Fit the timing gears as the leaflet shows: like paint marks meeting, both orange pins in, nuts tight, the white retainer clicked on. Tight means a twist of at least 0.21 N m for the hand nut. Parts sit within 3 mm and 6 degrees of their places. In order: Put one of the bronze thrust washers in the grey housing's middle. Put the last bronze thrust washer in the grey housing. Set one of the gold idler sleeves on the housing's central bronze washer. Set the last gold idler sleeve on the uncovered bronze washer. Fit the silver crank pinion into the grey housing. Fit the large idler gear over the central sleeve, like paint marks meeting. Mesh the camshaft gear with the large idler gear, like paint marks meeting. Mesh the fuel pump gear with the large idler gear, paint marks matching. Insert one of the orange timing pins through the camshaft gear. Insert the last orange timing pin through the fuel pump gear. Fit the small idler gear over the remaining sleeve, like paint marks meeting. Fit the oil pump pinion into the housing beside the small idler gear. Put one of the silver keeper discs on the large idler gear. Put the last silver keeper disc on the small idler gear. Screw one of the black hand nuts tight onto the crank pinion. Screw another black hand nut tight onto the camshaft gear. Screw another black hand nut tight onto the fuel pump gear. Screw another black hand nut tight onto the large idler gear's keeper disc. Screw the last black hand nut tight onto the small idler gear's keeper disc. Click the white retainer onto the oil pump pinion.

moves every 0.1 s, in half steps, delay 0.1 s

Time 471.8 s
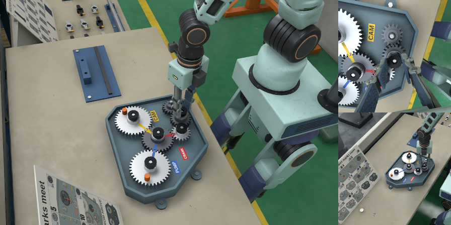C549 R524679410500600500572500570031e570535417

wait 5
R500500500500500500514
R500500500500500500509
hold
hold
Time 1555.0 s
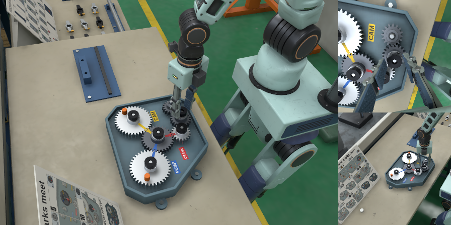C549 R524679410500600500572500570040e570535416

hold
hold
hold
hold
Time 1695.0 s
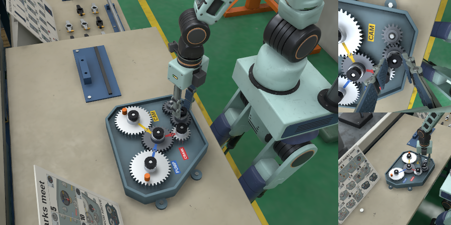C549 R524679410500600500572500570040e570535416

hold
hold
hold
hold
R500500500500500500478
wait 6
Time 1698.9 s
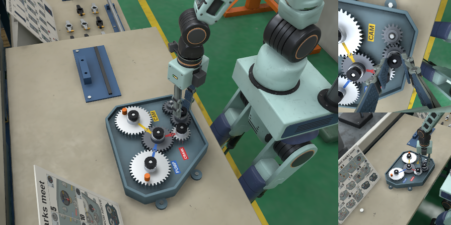C549 R524679410500600500572500570031e570535416

R500500500500500500509
hold
hold
hold
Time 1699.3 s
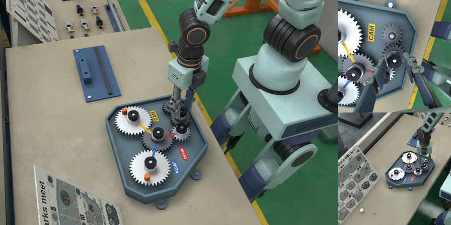C549 R524679410500600500572500570041e570535416

hold
hold
hold
R500500500500500500478
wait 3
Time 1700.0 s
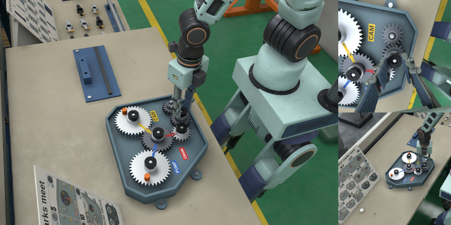C549 R524679410500600500572500570032e570535416

hold
hold
hold
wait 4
R500500500500500500514
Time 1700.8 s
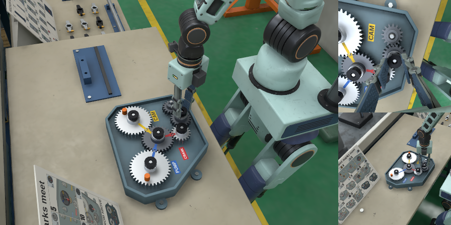C549 R524679410500600500572500570031e570535416

R500500500500500500509
hold
hold
hold
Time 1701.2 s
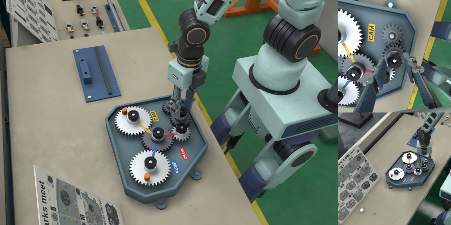C549 R524679410500600500572500570040e570535416

hold
hold
hold
R500500500500500500478
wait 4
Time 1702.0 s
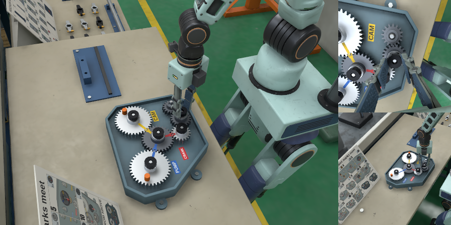C549 R524679410500600500572500570032e570535417

hold
hold
hold
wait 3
R500500500500500500514
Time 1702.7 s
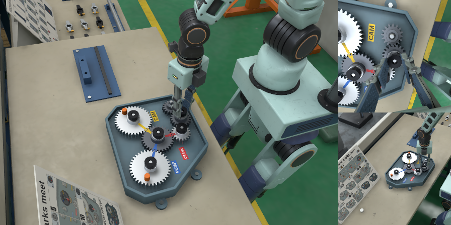C549 R524679410500600500572500570031e570535416

R500500500500500500509
hold
hold
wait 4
R500500500500500500478
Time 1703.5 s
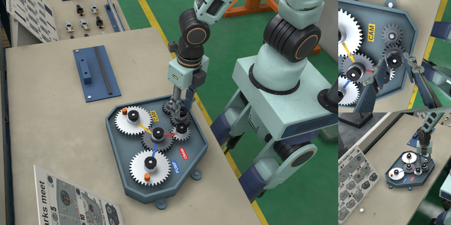C549 R524679410500600500572500570041e570535416

hold
hold
hold
hold
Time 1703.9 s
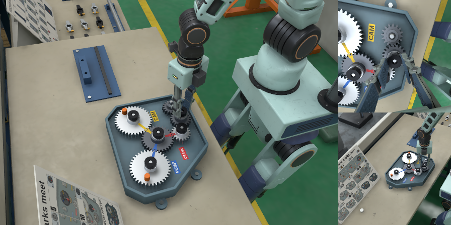C549 R524679410500600500572500570032e570535416

hold
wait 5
R500500500500500500514
R500500500500500500509
hold
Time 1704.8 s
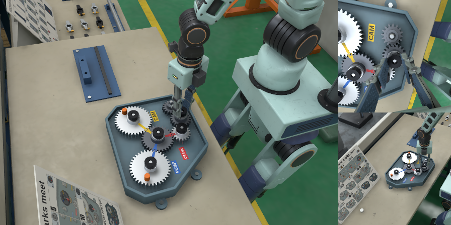C549 R524679410500600500572500570032e570535416

hold
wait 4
R500500500500500500478
hold
hold
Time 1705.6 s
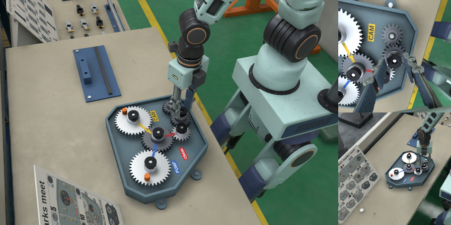C549 R524679410500600500572500570037e570535416

hold
hold
hold
hold
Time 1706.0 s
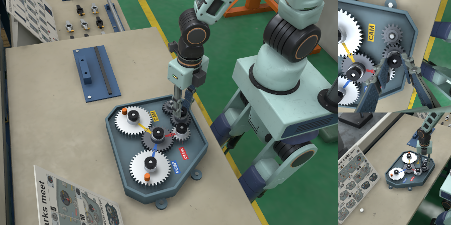C549 R524679410500600500572500570031e570535416

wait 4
R500500500500500500515
R500500500500500500509
hold
hold
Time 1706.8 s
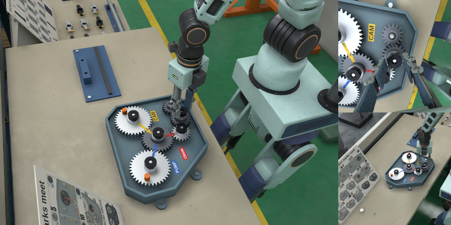C549 R524679410500600500572500570044e570535416

hold
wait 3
R500500500500500500478
hold
hold
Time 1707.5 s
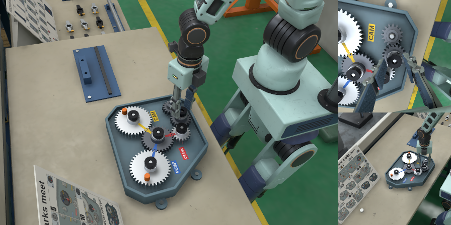C549 R524679410500600500572500570040e570535416

hold
hold
hold
hold
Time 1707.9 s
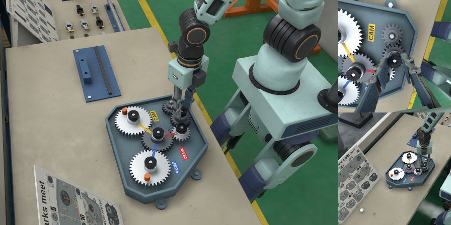C549 R524679410500600500572500570031e570535416

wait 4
R500500500500500500515
R500500500500500500509
hold
hold
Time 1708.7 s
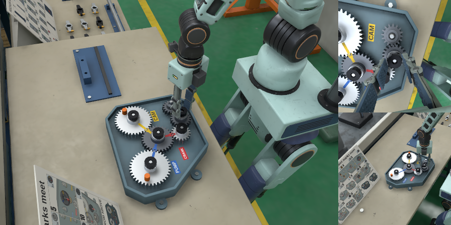C549 R524679410500600500572500570041e570535416

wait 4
R500500500500500500478
hold
hold
hold
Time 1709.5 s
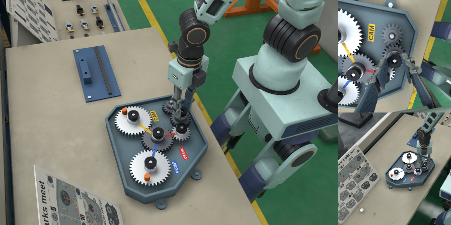C549 R524679410500600500572500570032e570535416

hold
hold
hold
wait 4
R500500500500500500515
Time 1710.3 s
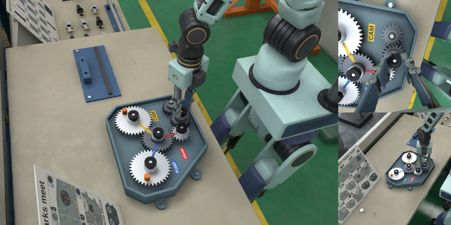C549 R524679410500600500572500570031e570535416

R500500500500500500509
hold
hold
hold
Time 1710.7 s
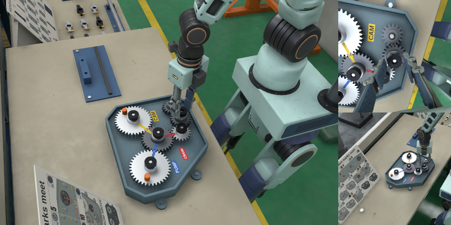C549 R524679410500600500572500570041e570535416

hold
hold
hold
R500500500500500500478
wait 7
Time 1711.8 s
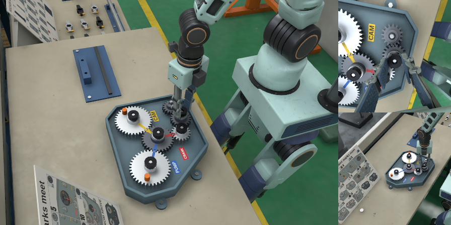C549 R524679410500600500572500570032e570535416

hold
hold
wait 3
R500500500500500500514
R500500500500500500509
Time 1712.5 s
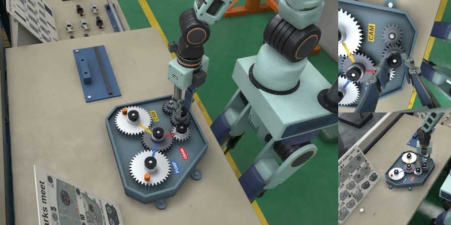C549 R524679410500600500572500570031e570535416

hold
hold
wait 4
R500500500500500500478
hold
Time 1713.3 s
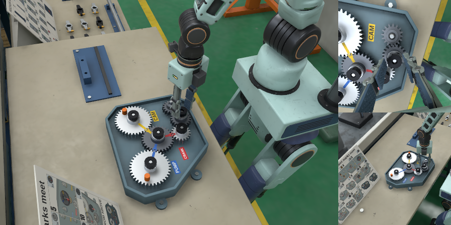C549 R524679410500600500572500570041e570535416

hold
hold
hold
hold
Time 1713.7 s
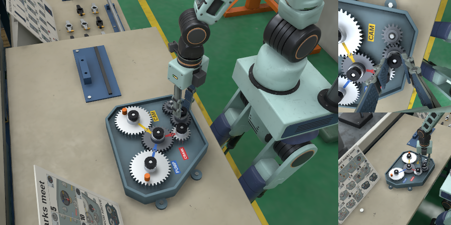C549 R524679410500600500572500570032e570535416

hold
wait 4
R500500500500500500515
R500500500500500500509
hold
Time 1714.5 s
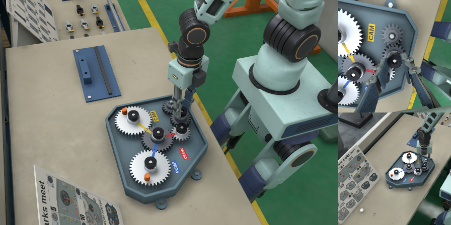C549 R524679410500600500572500570033e570535416

hold
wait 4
R500500500500500500478
hold
hold
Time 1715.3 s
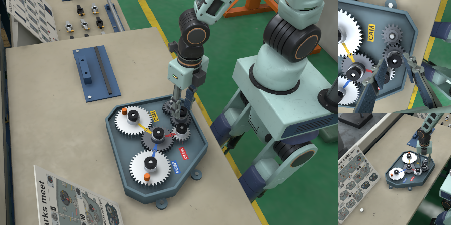C549 R524679410500600500572500570039e570535416

hold
hold
hold
hold
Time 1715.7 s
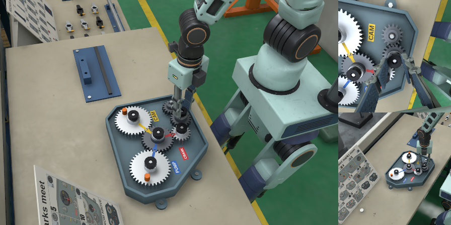C549 R524679410500600500572500570031e570535416

hold
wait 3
R500500500500500500514
R500500500500500500509
hold
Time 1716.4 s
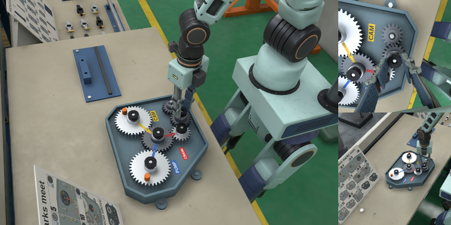C549 R524679410500600500572500570037e570535416

hold
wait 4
R500500500500500500478
hold
hold
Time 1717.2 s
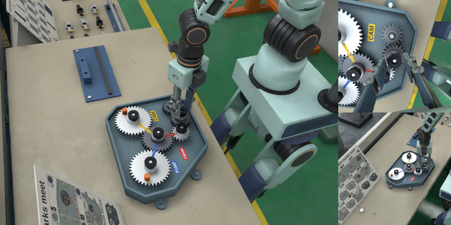C549 R524679410500600500572500570037e570535416

hold
hold
hold
hold
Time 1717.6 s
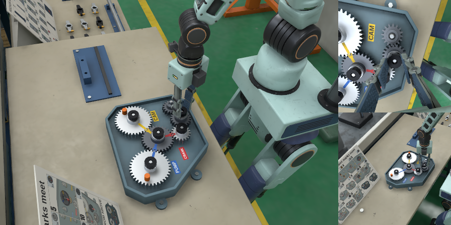C549 R524679410500600500572500570031e570535416

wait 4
R500500500500500500514
R500500500500500500509
hold
hold
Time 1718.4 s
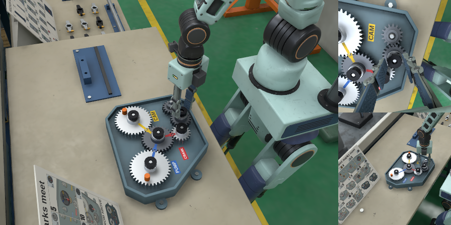C549 R524679410500600500572500570041e570535416

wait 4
R500500500500500500478
hold
hold
hold
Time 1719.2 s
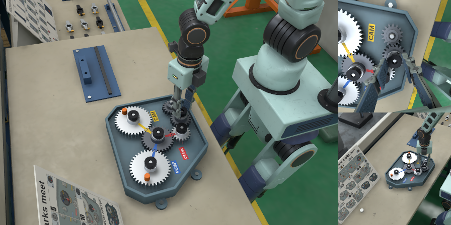C549 R524679410500600500572500570032e570535416

hold
hold
hold
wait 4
R500500500500500500515
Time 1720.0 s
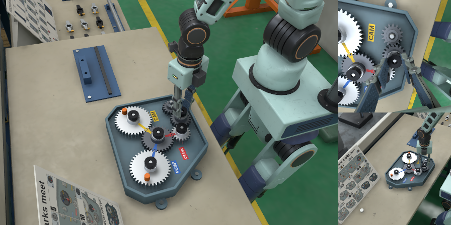C549 R524679410500600500572500570031e570535416

R500500500500500500509
hold
hold
hold
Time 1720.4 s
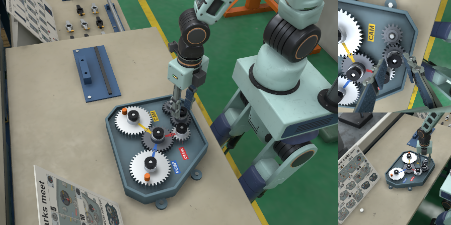C549 R524679410500600500572500570040e570535416

hold
hold
hold
R500500500500500500478
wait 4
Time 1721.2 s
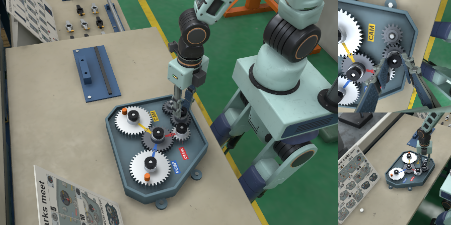C549 R524679410500600500572500570032e570535417

hold
hold
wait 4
R500500500500500500515
R500500500500500500509
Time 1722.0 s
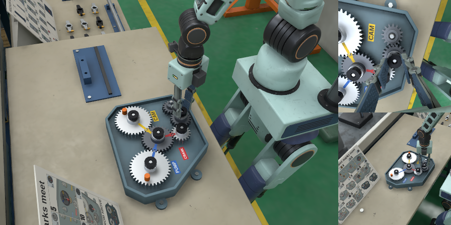C549 R524679410500600500572500570031e570535416

hold
hold
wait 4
R500500500500500500478
hold
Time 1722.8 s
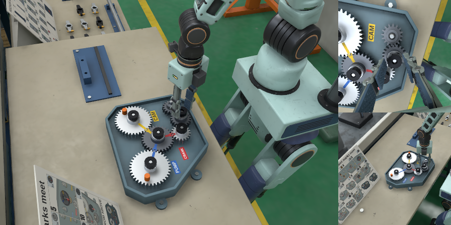C549 R524679410500600500572500570041e570535416

hold
hold
hold
hold
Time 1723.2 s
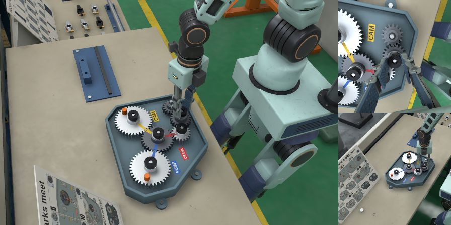C549 R524679410500600500572500570032e570535416

hold
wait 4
R500500500500500500514
R500500500500500500509
hold
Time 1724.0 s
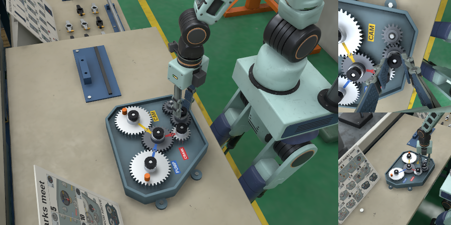C549 R524679410500600500572500570033e570535416

hold
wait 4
R500500500500500500478
hold
hold
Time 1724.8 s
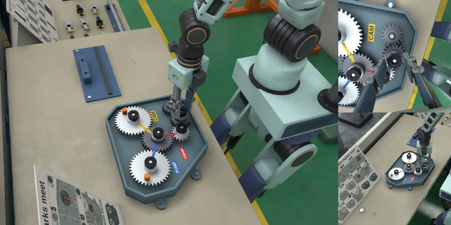C549 R524679410500600500572500570039e570535416

hold
hold
hold
hold
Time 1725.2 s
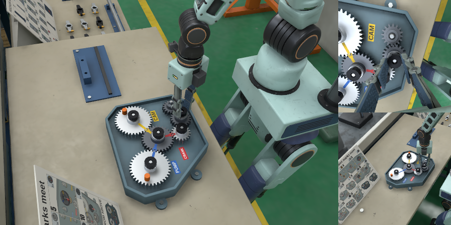C549 R524679410500600500572500570031e570535416

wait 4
R500500500500500500514
R500500500500500500509
hold
hold
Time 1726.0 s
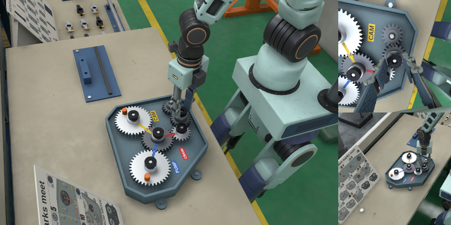C549 R524679410500600500572500570041e570535416

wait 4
R500500500500500500478
hold
hold
hold
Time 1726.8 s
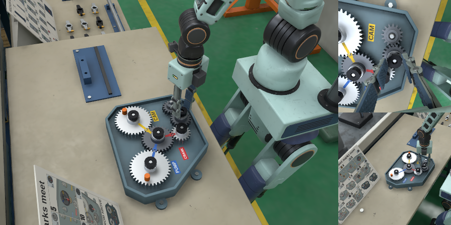C549 R524679410500600500572500570033e570535416

hold
hold
hold
hold
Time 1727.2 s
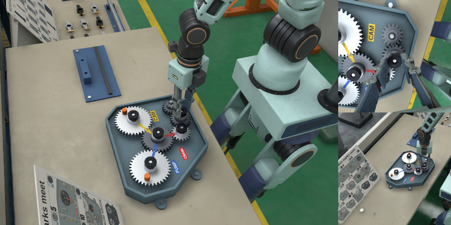C549 R524679410500600500572500570031e570535416

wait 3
R500500500500500500514
R500500500500500500509
hold
hold
